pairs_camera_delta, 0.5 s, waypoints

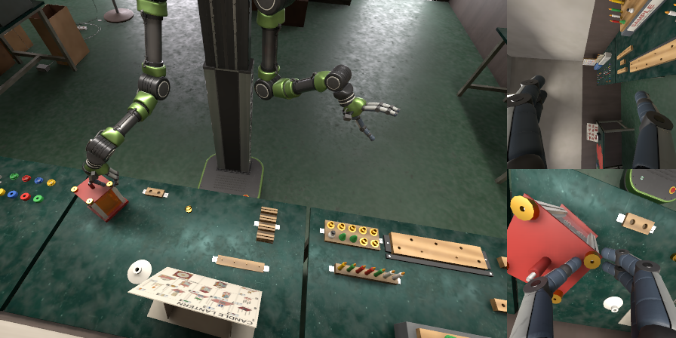R -642 62 1152, -1 57 82, 97 -18 14, 29, tips 0 -24 146, 12 23 146, -12 23 147. L 468 -159 946, 78 59 -22, -14 50 86, 126, tips 0 75 145, 12 -74 147, -12 -74 147. Base. Camera 1176, 3 -58 -81

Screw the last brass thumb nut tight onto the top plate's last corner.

R: position x=-2 y=+0 z=-2 rotation rx=-0.5 ry=-15.7 rz=-20.8 thumb thumb_x=+0 thumb_y=+0 thumb_z=+0 index index_x=+0 index_y=+0 index_z=+0 middle middle_x=+0 middle_y=+0 middle_z=+0 | L: position x=+0 y=+0 z=+0 index index_x=+0 index_y=+0 index_z=+0 | base forward=+0 left=+0 turn_left=+0.0
